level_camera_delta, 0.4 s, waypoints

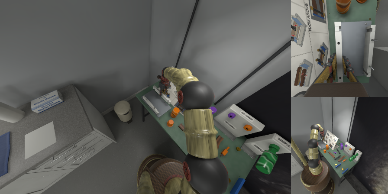R 160 772 543, -1 100 0, -80 0 -60, 17. Base. Camera 873, 0 84 55, 100 0 0

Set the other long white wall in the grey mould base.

R500509500500500500483 B500500500
